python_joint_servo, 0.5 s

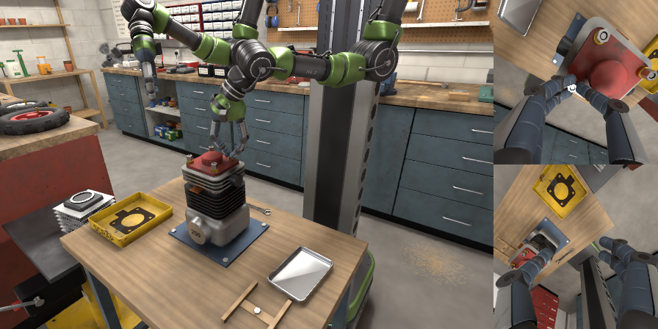R joints 22 15 107 41 -106 121, 534 -334 385, 0 0 -100, -59 -81 0, 70, tips 0 -45 145, 12 43 147, -12 43 146. L joints -30 11 90 20 -66 145, 513 -65 254, 3 2 -100, 47 -89 0, 0, tips 0 8 144, 12 -8 146, -12 -12 147. Torso joints 830. Base. Camera 1027 395 549, -71 -56 -44, -61 79 -4
right.servo_j([0.393, 0.260, 1.870, 0.707, -1.847, 2.111])
right.gripper.move(0.070)
right.move_thumb(0.000, -0.045, 0.145)
right.move_index(0.012, 0.043, 0.147)
right.move_middle(-0.012, 0.043, 0.146)
left.servo_j([-0.527, 0.191, 1.567, 0.352, -1.150, 2.523])
left.gripper.move(0.000)
left.move_thumb(0.000, 0.008, 0.144)
left.move_index(0.012, -0.008, 0.146)
left.move_middle(-0.012, -0.012, 0.147)
torso.move(0.830)
base.move(0.000, 0.000, 0.000)

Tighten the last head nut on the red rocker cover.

right.servo_j([0.392, 0.261, 1.868, 0.707, -1.847, 2.111])
left.servo_j([-0.487, 0.211, 1.536, 0.578, -1.332, 2.005])
left.move_thumb(0.000, -0.009, 0.135)
left.move_index(0.012, 0.006, 0.140)
left.move_middle(-0.012, 0.004, 0.140)
